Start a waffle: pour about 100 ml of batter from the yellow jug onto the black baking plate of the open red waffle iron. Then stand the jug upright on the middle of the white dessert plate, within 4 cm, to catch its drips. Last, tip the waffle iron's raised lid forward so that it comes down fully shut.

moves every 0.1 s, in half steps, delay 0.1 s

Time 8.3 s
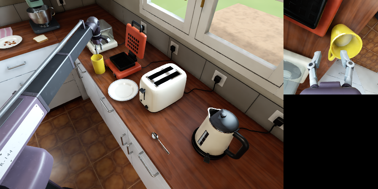C549 R427667495500600500461500408042e424618470

R502552500e502544500
R500550500e500544500
R500540500e500540500
R500524500e500524500
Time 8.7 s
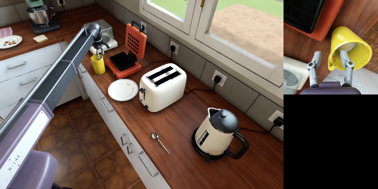C549 R427677495500600500461500408042e424628470

hold
hold
hold
hold
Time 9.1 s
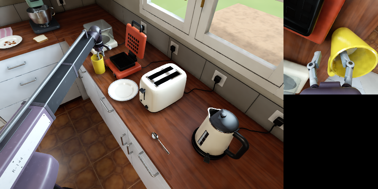C549 R427680495500600500461500408042e424631470

R492498503500500500483
R485498506500500500460
R489500505500500500460
hold
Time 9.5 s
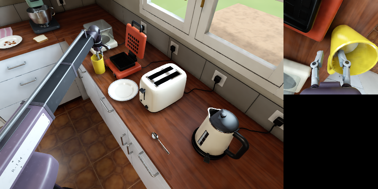C549 R425680496500600500461500408026e423631470

hold
hold
hold
hold
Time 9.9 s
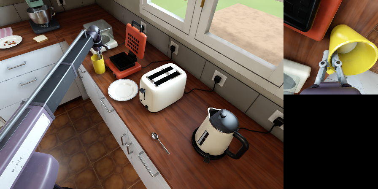C549 R425680496500600500461500408004e422631471

hold
R500494500
R500482500e500482498
R500464498e500468500
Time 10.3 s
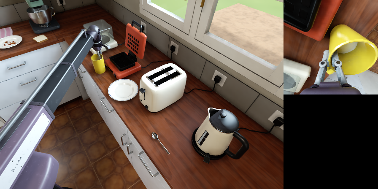C549 R425679496500600500461500408004e422631471

R500454498e500458500
R500454498e502456502
R500464500e502468502
R500482500
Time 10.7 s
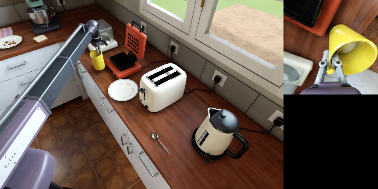C549 R425670496500600500461500408004e422622470

hold
hold
R498500498500498500500
R494498497502496500500
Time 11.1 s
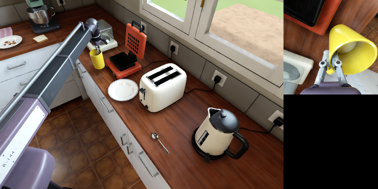C549 R425669496500600500461500408004e422620471

R490498499504492499500
R486498500507488497500
R480498501508484497500
R478496501510480497500
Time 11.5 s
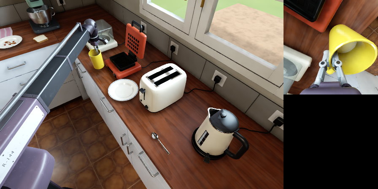C549 R422669496502600505468505405004e420620469

R475496505515478496500
R475494507517476496500
R475494509518476499500
R479492509518476499500
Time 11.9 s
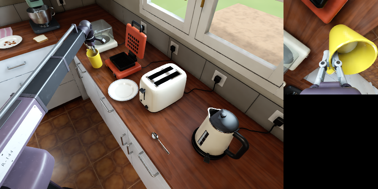C549 R417668498503598517486518403004e414620464

R484490512520478499500
R490490513520478499500
R494488513520478501500
R500486516522478503500
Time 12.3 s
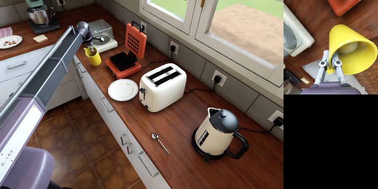C549 R413666501499594533503533406004e412620459

R508484517522480501500
R516482518522482503500
R525480520523482505500
R536478519525482506500
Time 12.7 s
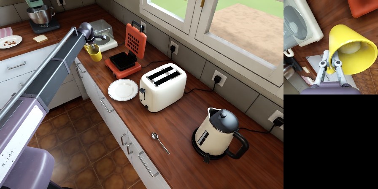C549 R416663505490587548516549414004e416620456

R550474519525482506500
R560472519523482505500
R572472518523484507500
R579472515523486507500
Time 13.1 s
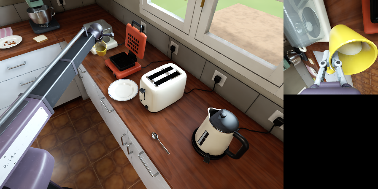C549 R427657510479576561524565428004e430620455

R579474511521488507500
R574476506517490506500
R566480503513490506500
R557484500511492506500
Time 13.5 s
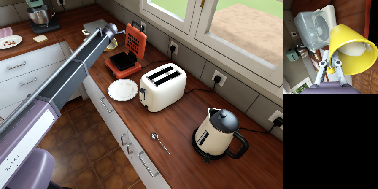C549 R442652512470567568526575439004e450620454

R545488498509494505500
R535490497506496503500
R523492497504496501500
R512494498504498501500
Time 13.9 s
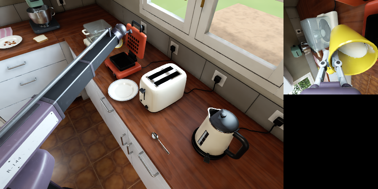C549 R454650512464561571527579445004e462620453

R506496499
hold
hold
hold
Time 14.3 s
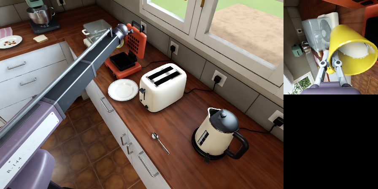C549 R455650512464560571527580447004e464620453

hold
hold
hold
hold
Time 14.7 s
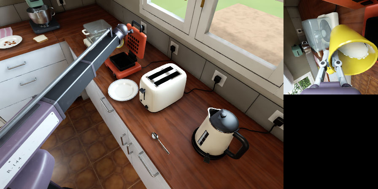C549 R455650512464560571527580447004e464620453

hold
hold
R503494496504500503500
R503488494508500503500
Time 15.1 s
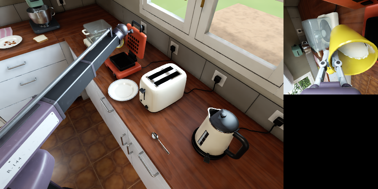C549 R455650512464560571527580447004e464620453

R503482494511500506500
R503478492513500508500
R503476492515500508500
R503474492515500506500
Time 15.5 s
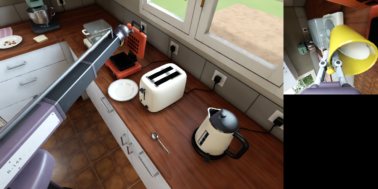C549 R455646511461552576523585453004e466620450

R503476492515500506500
R503476492513500508500
R503478492511500508500
R503480492511500506500
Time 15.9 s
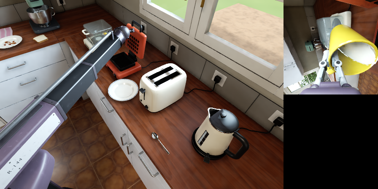C549 R456641510459542581519591462004e467620447

R503482494512500504500
R503484494509500505500
R503484494509500505500
R503486494508500503500
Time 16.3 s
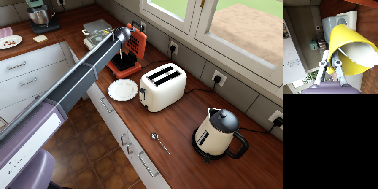C549 R456638509457535583516593468004e468620444

R503488496508500503500
R501488496507500505500
R501488496506500503500
R501488496506500503500
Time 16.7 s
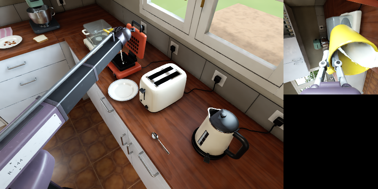C549 R457635508457530585514595473004e469621443

R501490496
R502492498504500503500
R502492498
R501492496504500501500
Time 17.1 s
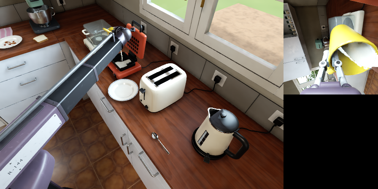C549 R457634508456528586512596475004e469620442

R501492496504500501500
R500492498
R500494498502500502500
hold
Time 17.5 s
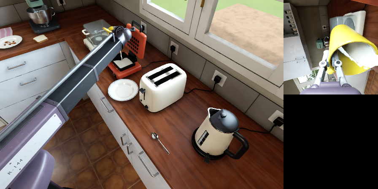C549 R457633507456526586512597477004e469620441

R500496498
R500496498504500501500
hold
hold
